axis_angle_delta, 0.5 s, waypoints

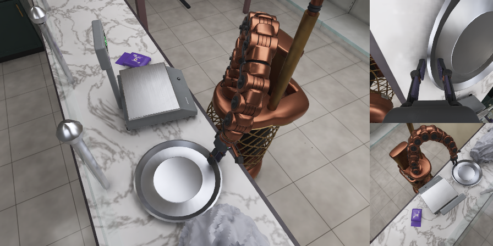R 406 349 975, 35 0 -94, 94 -1 35, 28. Camera 732 736 1891, -26 -53 -80, -89 45 0

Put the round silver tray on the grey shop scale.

position: -5.5 1.6 0.0; rotation: -0.03 -0.26 -0.96 3.7
